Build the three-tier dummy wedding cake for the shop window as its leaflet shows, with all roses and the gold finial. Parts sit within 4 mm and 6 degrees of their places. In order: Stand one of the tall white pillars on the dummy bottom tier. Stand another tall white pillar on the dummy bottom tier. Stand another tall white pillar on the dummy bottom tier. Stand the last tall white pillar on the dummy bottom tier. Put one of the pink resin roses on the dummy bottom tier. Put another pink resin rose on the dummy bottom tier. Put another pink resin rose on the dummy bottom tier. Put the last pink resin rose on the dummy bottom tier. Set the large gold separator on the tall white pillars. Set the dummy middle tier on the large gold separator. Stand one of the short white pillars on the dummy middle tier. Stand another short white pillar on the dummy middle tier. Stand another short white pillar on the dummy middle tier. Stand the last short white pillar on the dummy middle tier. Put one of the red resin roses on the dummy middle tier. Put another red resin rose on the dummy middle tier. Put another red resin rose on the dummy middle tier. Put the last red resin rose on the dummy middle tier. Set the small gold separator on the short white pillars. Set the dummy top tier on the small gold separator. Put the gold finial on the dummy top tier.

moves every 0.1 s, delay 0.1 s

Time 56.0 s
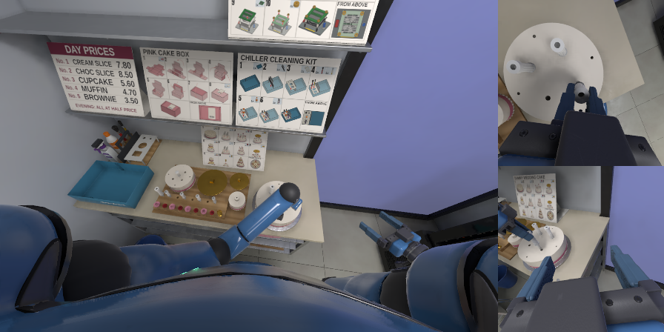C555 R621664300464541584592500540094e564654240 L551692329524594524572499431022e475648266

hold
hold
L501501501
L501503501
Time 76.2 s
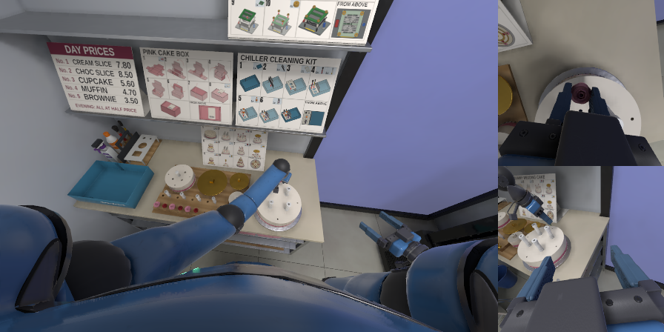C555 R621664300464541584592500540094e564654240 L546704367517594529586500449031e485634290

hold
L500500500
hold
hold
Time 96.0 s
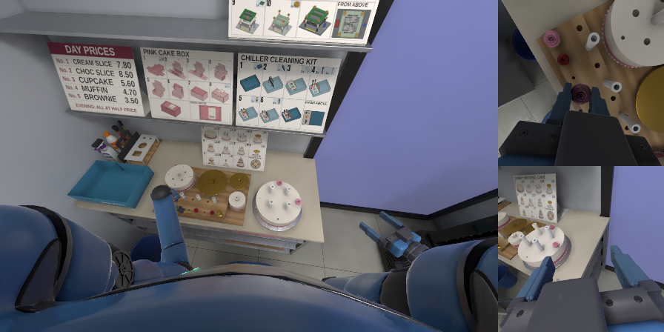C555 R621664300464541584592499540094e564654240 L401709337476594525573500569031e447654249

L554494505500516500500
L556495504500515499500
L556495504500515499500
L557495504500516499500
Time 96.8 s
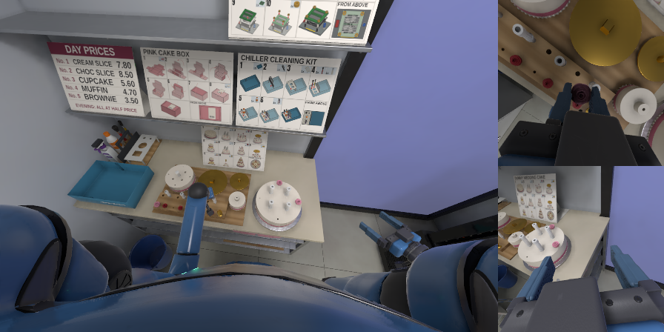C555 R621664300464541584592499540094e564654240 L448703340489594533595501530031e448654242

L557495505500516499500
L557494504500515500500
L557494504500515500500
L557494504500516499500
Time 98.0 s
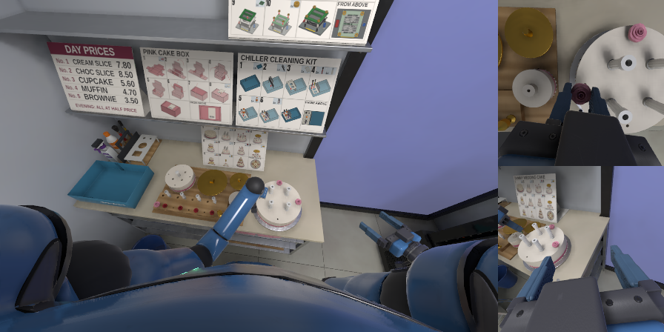C555 R621664300464541584592499540094e564654240 L514702345510594532595501468031e461652262

L501509500
hold
hold
hold
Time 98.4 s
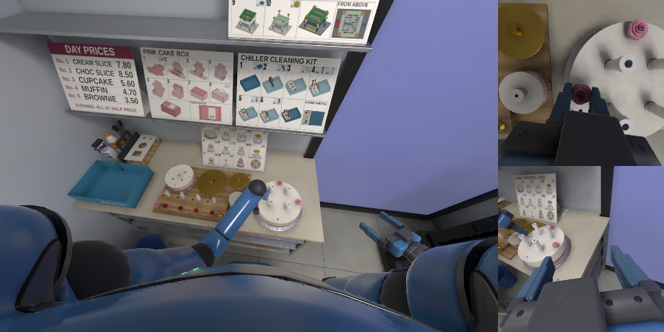C555 R621664300464541584592499540094e565654240 L516706345511594532594500467031e461652263

L500503500
L500507500
L500510500
L500512500
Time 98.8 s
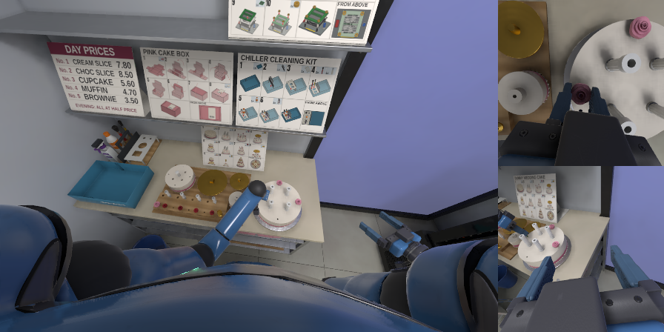C555 R621664300464541584592500540094e564654240 L516708345511594532594500467031e461652263

L499512500
L500510500500500500512
L500506499
hold
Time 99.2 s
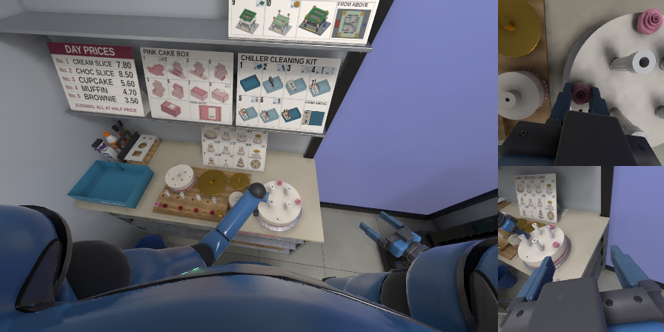C555 R621664300464541584592499540094e564654240 L516713345511594532594500467031e462652263

hold
hold
hold
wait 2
L500493500
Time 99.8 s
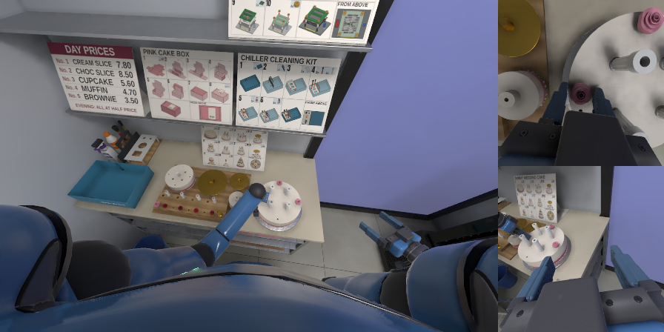C555 R621664300464541584592499540094e564654240 L516714345511594532594500467043e461652263

L499485500
L495474500
L490466500
L479471499500496500500
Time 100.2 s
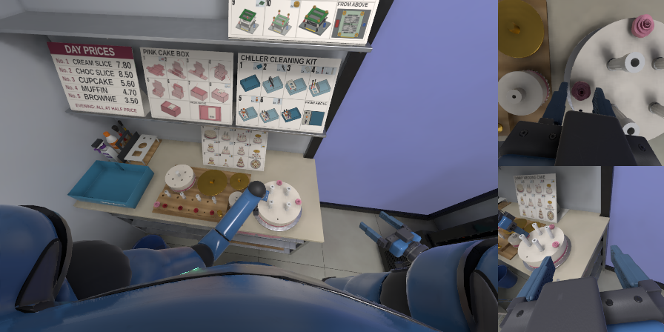C555 R621664300464541584592500540094e564654240 L515707345511594532594500467043e461652262

L467483499500491500500
L456494499500488500500
L448501499500488501500
L445504499500488501500
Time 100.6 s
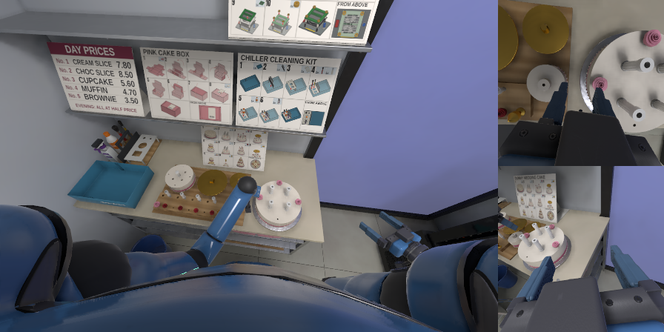C555 R621664300464540584592500540094e564654240 L502698345508594533598499478043e456653258

L445504499500487500500
L446504498500487500500
L445504498500487501500
L445504499501487501500
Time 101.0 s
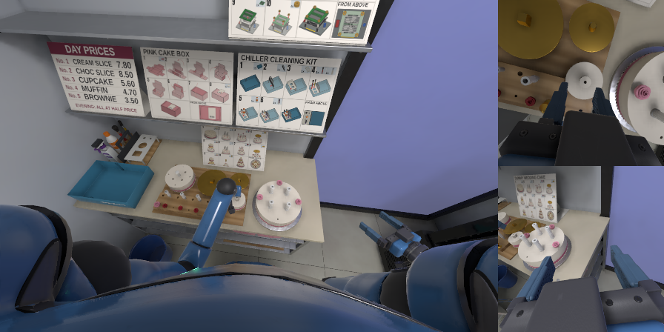C555 R621664300464541584592499540094e565654240 L478700344502594534600499497043e450654249

L446504499501487501500
L446504498500488501500
L445503498500488500500
L445504498500487500500
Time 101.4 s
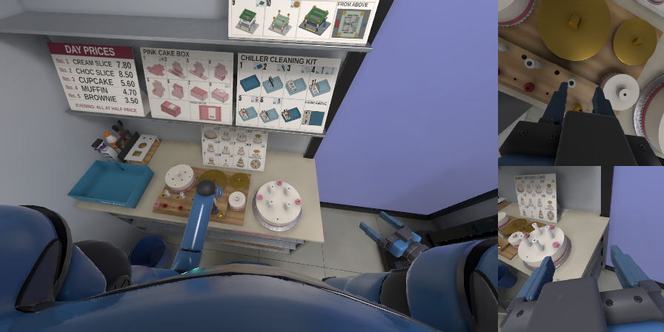C555 R621664300464540584592499540094e564654240 L454702343495594534599500516043e448654244

L445504498500487501500
L445504499500487501500
L445504499500487501500
L446504498500488501500
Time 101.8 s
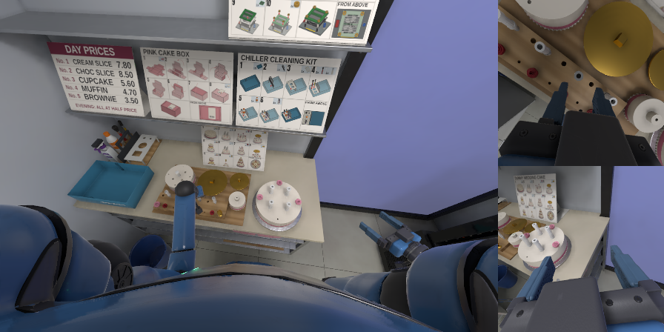C555 R621664300464540584592499540094e564654240 L430703342489594532594499534043e449655245

L445503498500488501500
L445503499500487501500
L445503499500487501500
L445504498500487501500
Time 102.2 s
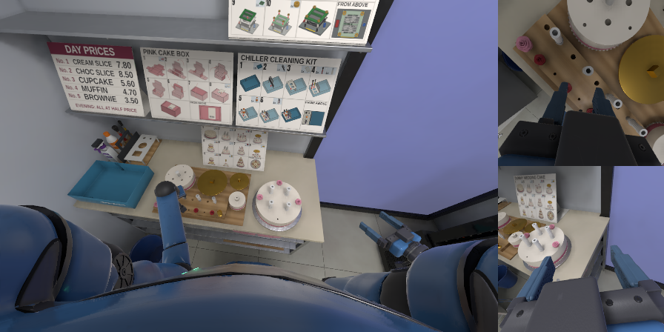C555 R621664300464540584592499540094e564654240 L406705341483594529586500551043e447654250

L446503498500487501500
L450503499500486500500
L456506499500486500500
L464515499500491501500
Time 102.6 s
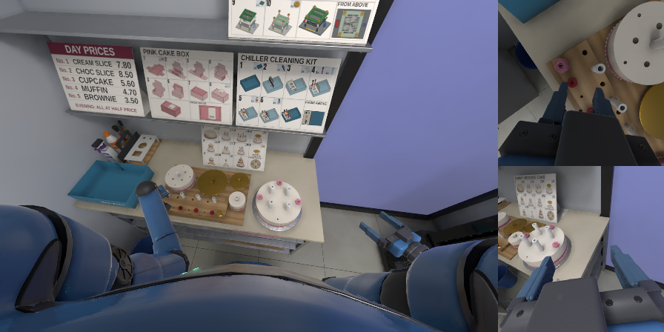C555 R621664300464541584592499540094e564654240 L383707340478594525574499567043e440653258

L472524499
L484523500
L495516500
L500507501
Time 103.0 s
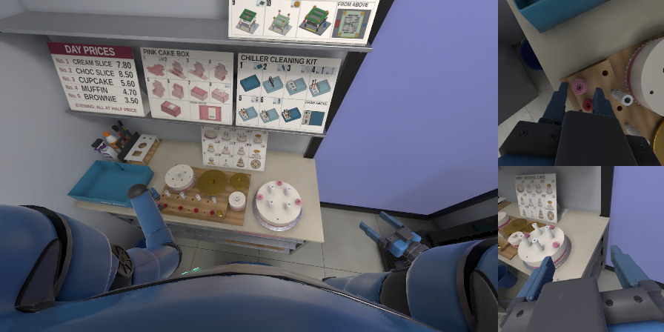C555 R621664300464541584592499540094e565654240 L371716339475594523568500573043e435652263

hold
L501500500
hold
hold
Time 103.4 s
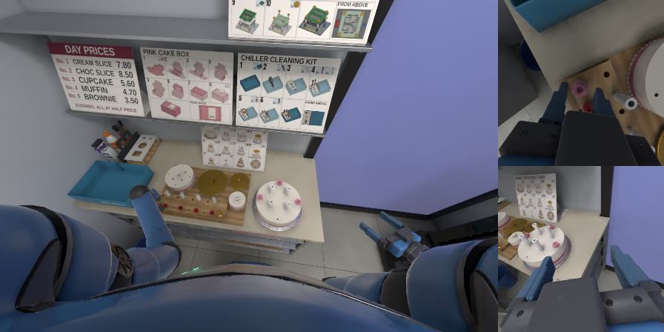C555 R621664300464541584592499540094e564654240 L370717340475594523568500573043e434652264

hold
L499500501500499500500
hold
L500500500
hold
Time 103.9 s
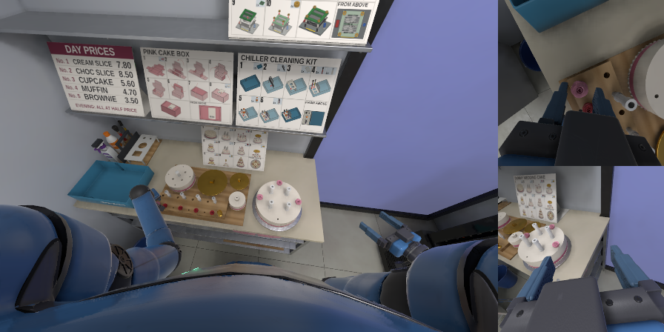C555 R621664300464541584592499540094e564654240 L370718340475594523568500574043e434652264

hold
hold
L500504500
L500509500
L500514500
